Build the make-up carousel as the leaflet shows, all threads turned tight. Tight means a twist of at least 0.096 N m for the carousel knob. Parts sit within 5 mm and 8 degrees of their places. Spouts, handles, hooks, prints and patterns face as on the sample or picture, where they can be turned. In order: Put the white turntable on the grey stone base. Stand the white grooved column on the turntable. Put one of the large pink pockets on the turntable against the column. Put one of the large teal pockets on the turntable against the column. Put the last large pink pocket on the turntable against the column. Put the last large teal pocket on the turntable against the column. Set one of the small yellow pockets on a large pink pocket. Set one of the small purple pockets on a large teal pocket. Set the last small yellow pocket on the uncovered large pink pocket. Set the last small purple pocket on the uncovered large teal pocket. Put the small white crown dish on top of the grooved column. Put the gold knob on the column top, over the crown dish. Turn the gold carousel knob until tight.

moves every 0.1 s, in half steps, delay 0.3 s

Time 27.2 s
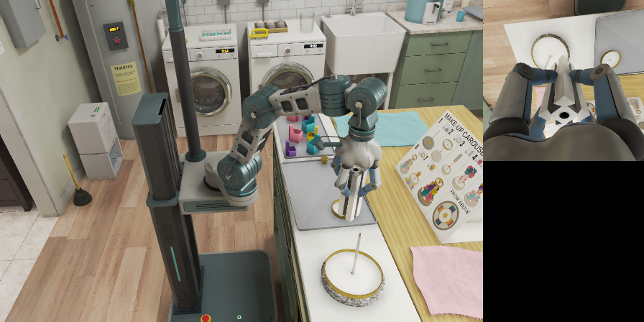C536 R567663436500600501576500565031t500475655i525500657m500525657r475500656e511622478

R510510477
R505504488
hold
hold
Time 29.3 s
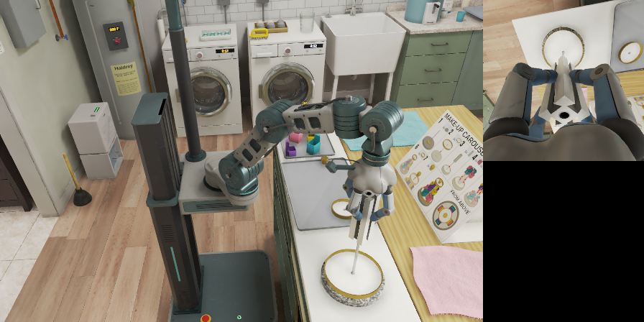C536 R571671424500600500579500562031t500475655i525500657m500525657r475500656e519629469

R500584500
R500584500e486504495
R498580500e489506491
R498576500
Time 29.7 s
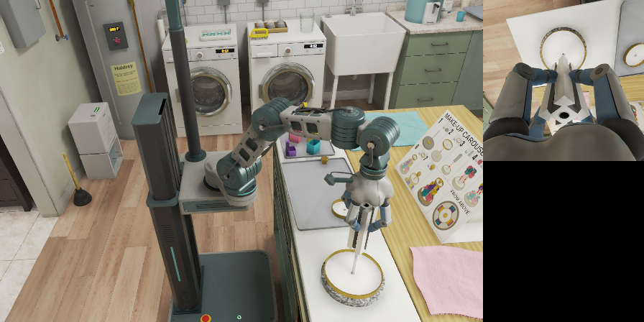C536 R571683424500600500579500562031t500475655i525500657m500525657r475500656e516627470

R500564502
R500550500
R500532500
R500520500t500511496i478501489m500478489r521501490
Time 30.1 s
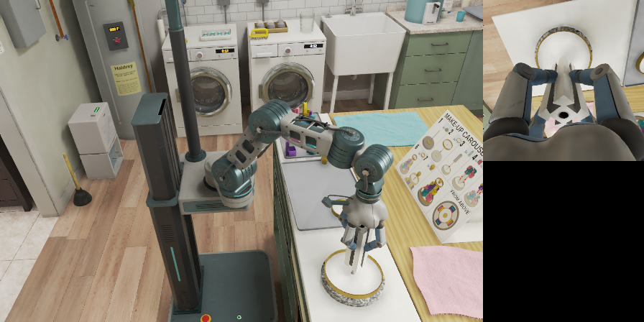C536 R571701424500600500578500562031t500475656i525500657m500525657r475500656e514628468

Rt500504499i492500497m500492497r507500497
Rt500499500i501500500m500501500r499500500
Rt500497500i503500500m500503500r497500500
Rt500495500i505500500m500505500r495500500
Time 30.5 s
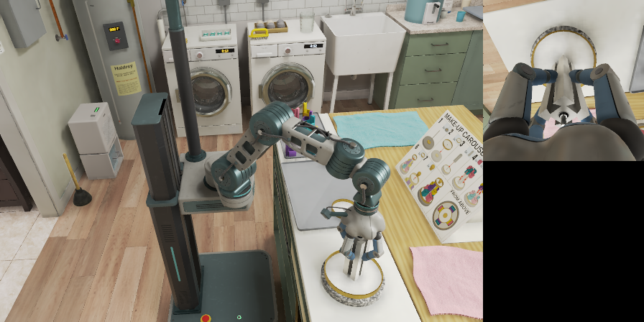C536 R571709424500600500579500562031t500475656i525500657m500525657r475500656e515629467

Rt500491501i510500500m500510500r491500500
Rt500490501i510500500m500510500r490500500
Rt500495501i505500500m500506500r494500500
Rt500499500m500501500r498500500
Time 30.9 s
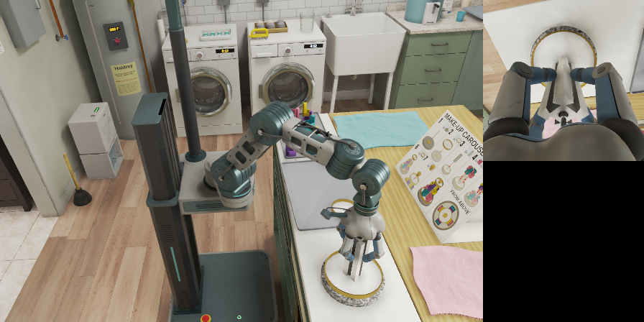C536 R571709424500600500579500562041t500470656i530500657m500530657r470500657e515629467

Rt500501500
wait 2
R500490500
R500474500
R500448500
R500424500
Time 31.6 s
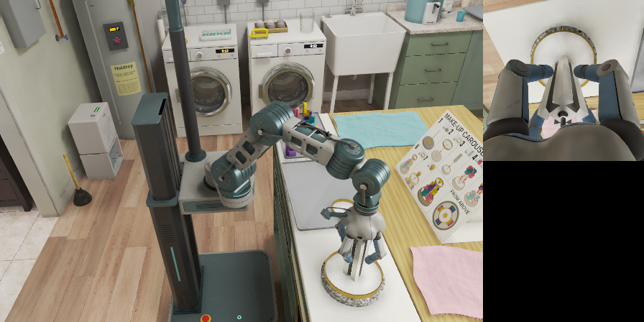C536 R571709424500600500579500562054t500464657i537500657m500536657r463500657e515629467

R500412502
R501412508
R503428522500502500500
R505448540
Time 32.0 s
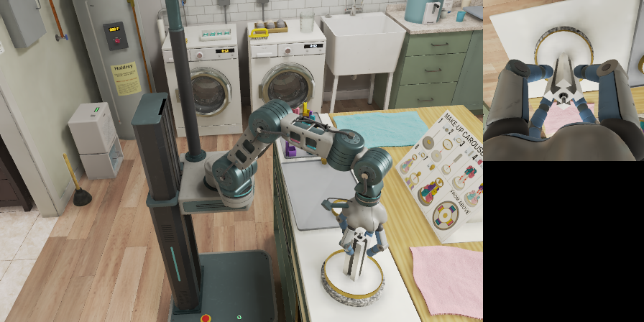C536 R571699424500600500579500562053t500464657i536500657m500536657r463500657e514628469

R510468565500504500500
R510484587500506500500t500505500i495500500m500495500r504500500
R511492607500510500500t500511500i489500500m500489500r511500500
R508496619500514500500t500511500i489500500m500489500
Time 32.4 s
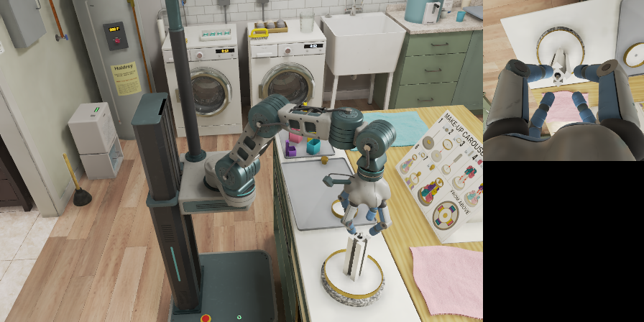C536 R571683428501600499579500561053t500464657i536500657m500536657r463500657e514625473

R508502623500518500500t500511500i489500500m500489500r511500500
R508504625500522500500t500504500i496500500m500495500r504500500
R506506625500526498500t500504500i496500500m500496500r504500500
R504508625500528498500t500500501i499500500m500499500r499500500
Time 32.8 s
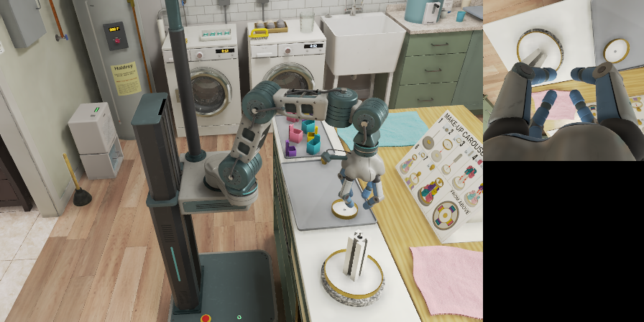C536 R574681450501600499584500555036t500473657i528500657m500528657r471500657e509620484

R500510622502532498500t500505498i492500497m500492497r507500497
R500510622502534498500t500501500i498500500m500499500r503500500
R498512622500536498500t500506498i493500497m500492497r507500498
R498512622500538496500t500510495i486500492m500485492r514500493
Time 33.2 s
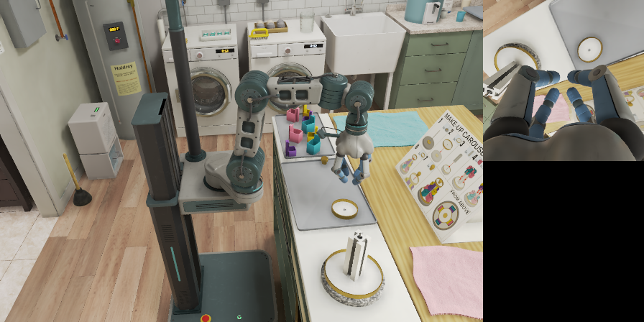C536 R575682477502600497592499538024t500479657i522500657m500522657r476500657e503618495

R496514622500540496500t500498501i502500502m500503502r499500502
R492514620502542496500i507500504m500508504
R492514620502544496500m500509504r493500504
R492514620502544496500
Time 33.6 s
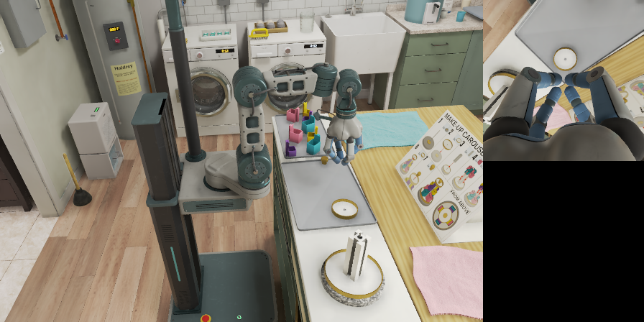C536 R575685503504600496599497512008t500485655i514500654m500513654r485500654e500617501

R490516620500544496500
R488516619500546496500e532500534
R486518619502546494500
R486518617502546494500
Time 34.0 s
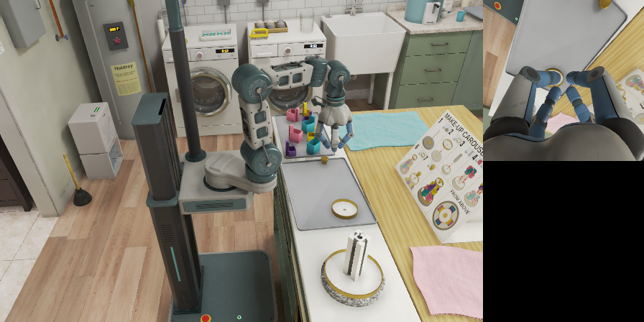C536 R573688529506600495598493480021t500480657i520500657m500520657r480500657e503617507

R486518619502544494500
R484518619502544494500
R482518617504544494500
R480518619504542494500
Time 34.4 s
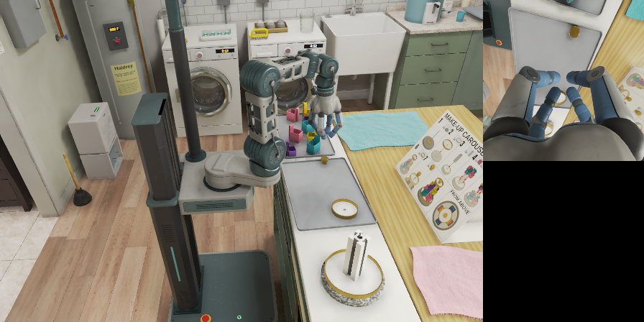C536 R570692555507599493585490449022t500480658i520500657m500520657r480500657e510617517

R480520619502542494500
R478522619502540494500
R476522619503538492500
R476522619505536492500
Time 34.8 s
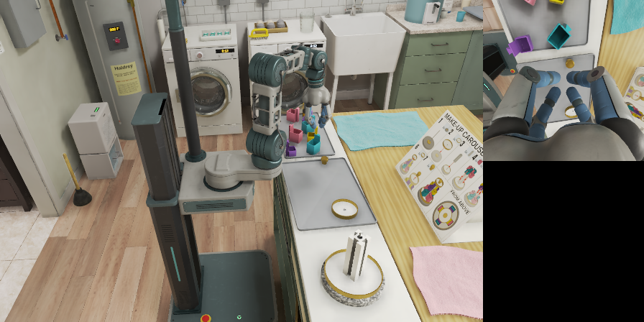C536 R567696581509599491564488424022t500480658i520500657m500520657r480500657e516617533

R474522619504534494500
R472524616502532494500
R470524616502528494500
R468526618504524494500
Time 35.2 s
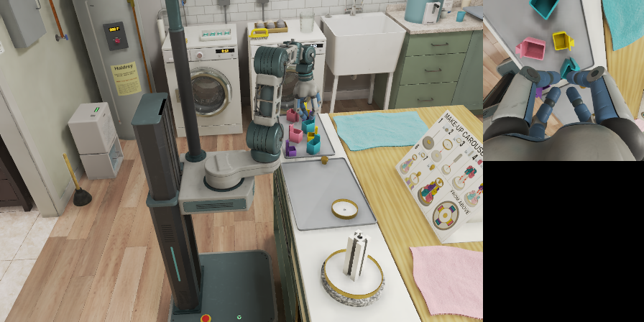C536 R562701607511599490539486409022t500480658i520500657m500520657r480500657e520620554

R466526616504520496500
R467528614502518496500
R467528608502514496500
R468528598502508496500
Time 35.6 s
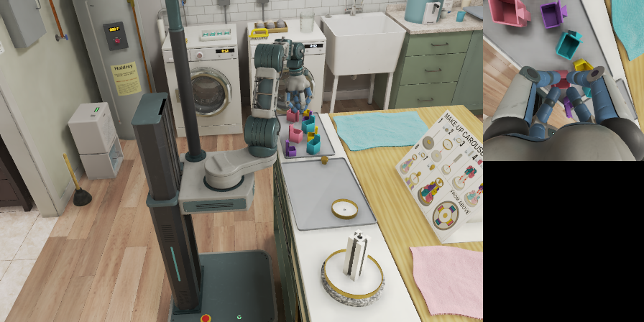C536 R555706632512599488518486403022t500480658i520500657m500520657r480500657e519625577

R473524576502504498500
R480522555
R490516533
R495510518
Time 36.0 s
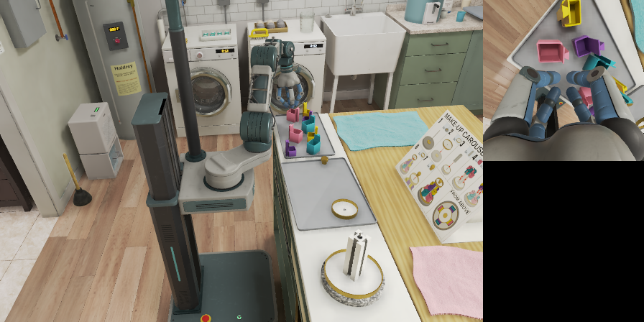C536 R548713656513598488507487401022t500480658i520500657m500520657r480500657e515635600

R497504508500500500500
hold
hold
R500500498
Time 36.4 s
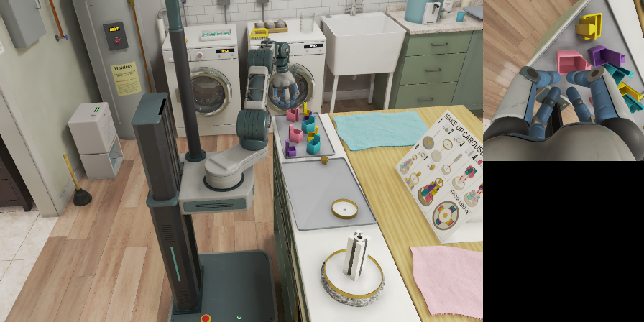C536 R545716664513598488506487401022t500480658i520500657m500520657r480500657e512640608

R500502498
R500508500
R500518500
R500532500502502500500
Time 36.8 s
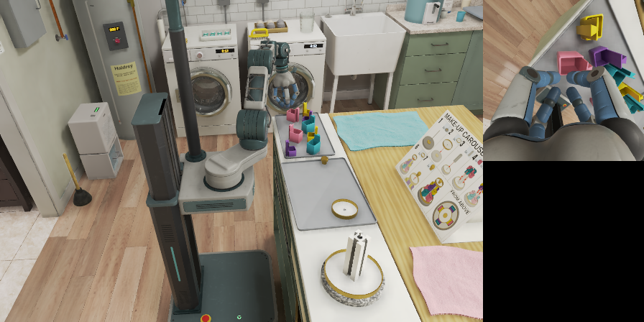C536 R545717665513598488506487401022t500480658i520500657m500520657r480500657e512641608

R500540500e519518491
R500538498
R500532500500500500500t500505500i495500500m500495500r505500500
R500520500
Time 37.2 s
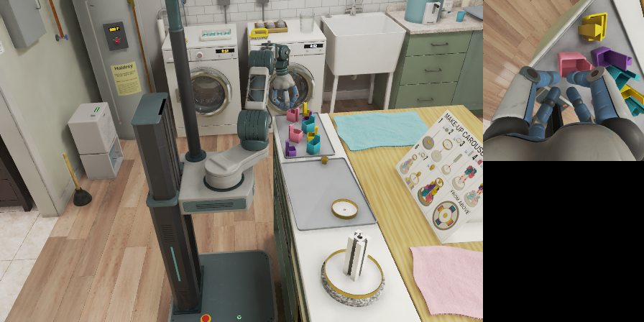C536 R545721665513598488506487401022t500480658i520500657m500520657r480500657e514642608

R500512500t500505500i495500500m500495500r505500500
Rt500505500i495500500m500495500r505500500
Rt500505500i495500500m500495500r505500500
Rt500501500i499500500m500495500r505500500
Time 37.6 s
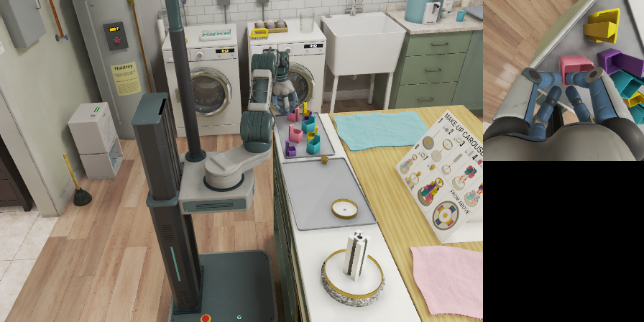C536 R545728665513598488505487401015t500483658i517500658m500517657r483500657e516645607

R500500500t500499499m500500499r505500500
Rr506500500
Rt500502499i497500499m500497499r502500499
Rt500507497i490500495m500489496r507500495
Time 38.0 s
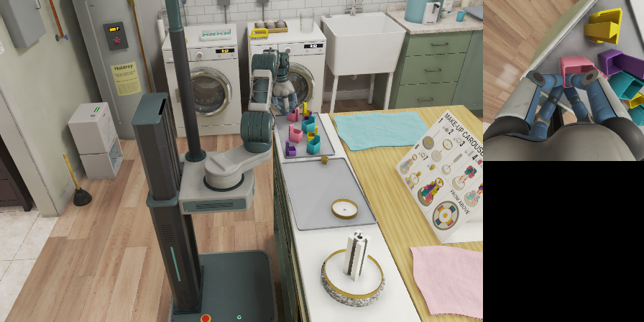C536 R545728665513598488505488401008t500487658i514500658m500514658r488500658e516645607

Rt500511495i484500491m500483492r514500491
Rt500513494i480500489m500480489r518500489
R500492500t500512494
R500484498i482500490
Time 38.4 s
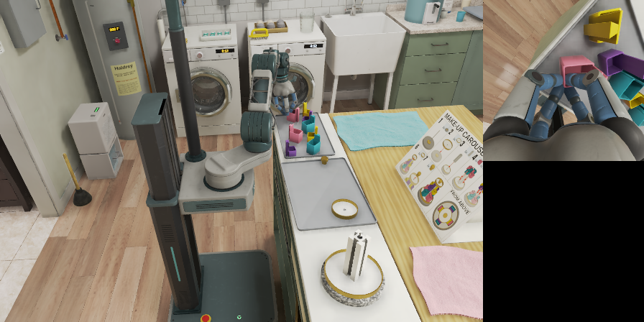C536 R545728665513598488505487401007t500487657i514500658m500513658r490500658e516645607

R499472490
R499464478
R499456454
R497452428
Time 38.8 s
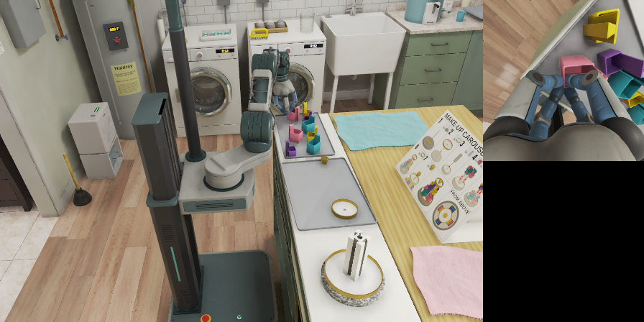C536 R545727664513598488505488401005t500488657i513500657m500512657r491500657e516645607

R496452404
R495454389
R496456381
R496460377
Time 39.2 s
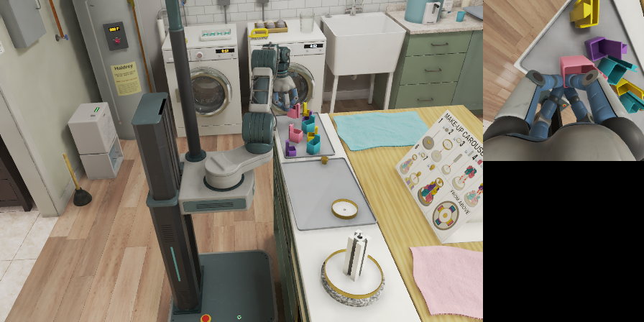C536 R545718655513598489505488401005t500488657i513500657m500512657r491500657e516636597

R496462375
R498464378
R498466376
R496468375m499481489r516500491
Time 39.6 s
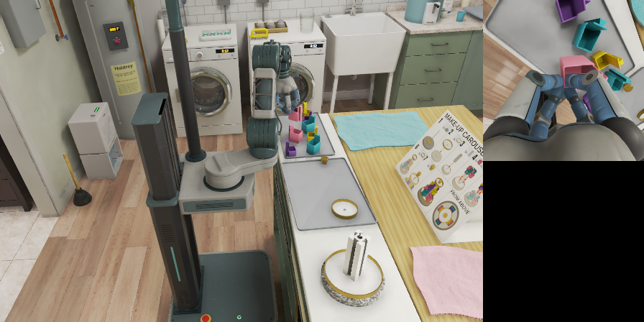C536 R544709631513599489505488401005t500488657i513500657m500512657r491500657e516624572

R496470373
R498470374
R500472374498502502500
R498472374
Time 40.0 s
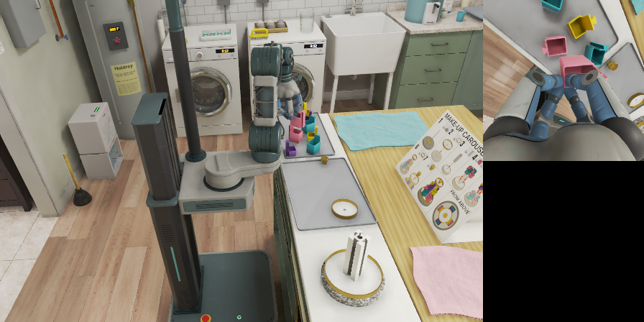C536 R543701604513599489505489401005t500488657i513500657m500512657r491500657e515618546

R498474374498504500500
R500474374498506500500m499481489
R500474374m499481489
R500476374496506502500m499481489
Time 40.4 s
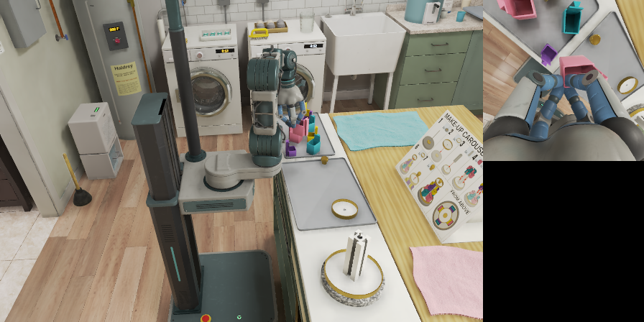C536 R543695577513599489505489401005t500488657i513500657m500512657r491500657e511618519

R500478374496508502500m499480488e469500422
R502478374498506500500m499480488
R502478372498506500500m499480488
R502478374498508500500m499480488r515500491
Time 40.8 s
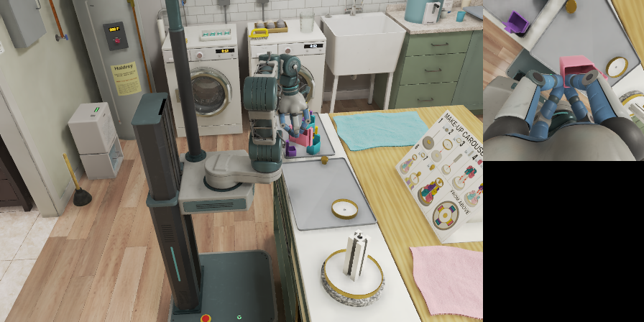C536 R543690550512599489501489401005t500488657i513500657m500512657r491500657e508622496

R504480376496508500500m499480488
R504482374496506500500m498480488
R506482372498506500500m498480488
R508482372498508500500m498480488
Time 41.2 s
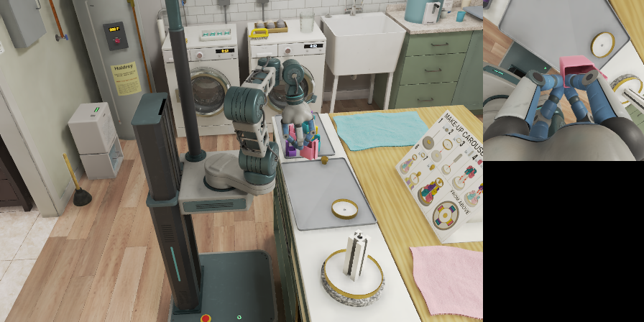C536 R543685522512599489496489401005t500488657i513500657m500512657r491500657e494622481

R510486372498508500500m498480488
R512486373498506500500m498480488
R514488371498504498500m498480488
R516490371498504498500m498480488e508484531
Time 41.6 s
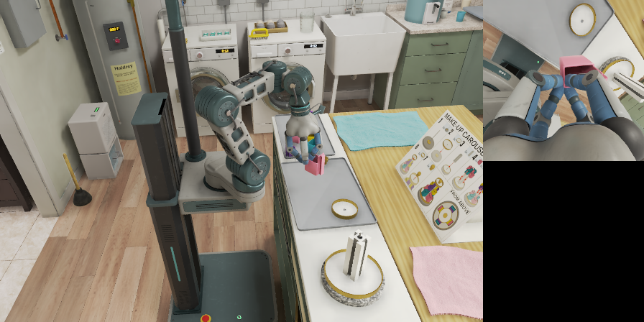C536 R544681495511599488491488401005t500488657i513500657m500512657r491500657e476621483

R518492373498504498500m498480488
R522496377498504498500m498480488
R525500387t499512493m498480488
R529504400m498480488
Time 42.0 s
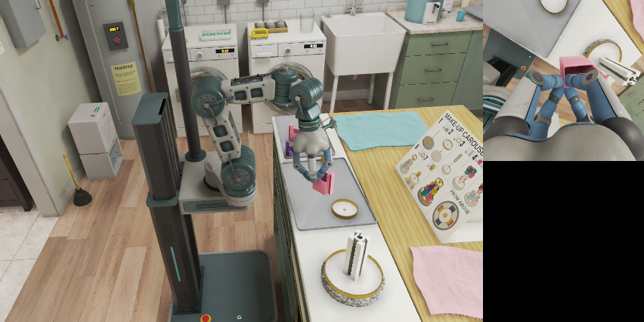C536 R546678468510599487488488401005t500488657i513500657m500512657r491500657e472619493

R527510422m498480487
R528512446m498480487
R522510465t499512494m498480488
R515506479t499510495i485500492m498483490r512500493
